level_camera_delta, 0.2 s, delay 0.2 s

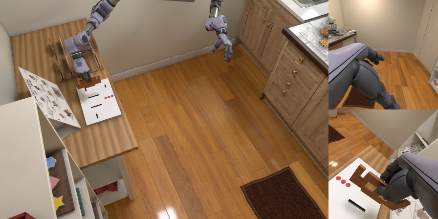R -472 1243 1126, 5 99 -14, 43 -15 -89, 2, tips 15 41 122, 21 58 125, 5 57 124, -12 43 55, -28 40 51. L 330 1181 1256, -36 72 -59, -65 25 71, 96, tips 15 12 123, 26 -105 124, 5 -106 125, -16 -106 122, -40 -102 103. Base. Camera 1425, -1 81 58, 100 1 0

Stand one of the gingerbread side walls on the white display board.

R500565500501501501498t502516493i499491497m500492496r500500500l500500500 L500500500500500500500 B500500500
